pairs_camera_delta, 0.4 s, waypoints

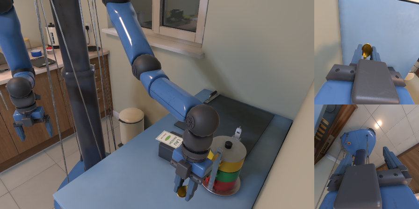R -500 126 856, -3 85 53, -96 13 -25, 94. L 74 239 568, -14 90 40, -74 -37 57, 28. Base. Camera 716, 3 -85 -53

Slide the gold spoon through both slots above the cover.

R: position x=+0 y=+0 z=+0 | L: position x=+6 y=-3 z=+9 rotation rx=+0.6 ry=+0.2 rz=+0.1 grip=-8 | base forward=+0 left=+0 turn_left=+0.0
